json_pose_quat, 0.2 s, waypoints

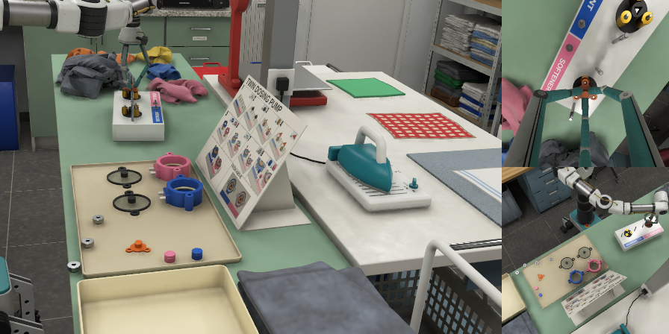R 610 139 110, 0 0 -100, -97 23 0, 12, tips 0 -12 199, 10 6 200, -12 6 200. Base. Camera 61 -1924 752, 41 82 -40, 91 -42 7
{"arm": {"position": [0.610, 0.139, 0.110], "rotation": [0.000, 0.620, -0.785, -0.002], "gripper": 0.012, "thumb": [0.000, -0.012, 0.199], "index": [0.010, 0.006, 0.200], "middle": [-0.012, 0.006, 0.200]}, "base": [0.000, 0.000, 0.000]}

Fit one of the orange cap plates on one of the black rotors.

{"arm": {"position": [0.610, 0.139, 0.104], "gripper": 0.000, "thumb": [0.000, -0.009, 0.198], "index": [0.005, 0.003, 0.198], "middle": [-0.006, 0.003, 0.197]}}
